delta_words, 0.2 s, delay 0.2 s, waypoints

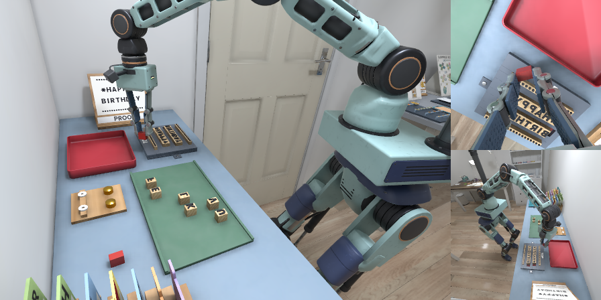R -217 339 709, 6 100 -2, -97 7 25, 23. Base. Camera 427, 4 48 87, 100 -9 0

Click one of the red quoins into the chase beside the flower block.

R left 5 down 3 away 110 ccw 30 close 10 B500499500
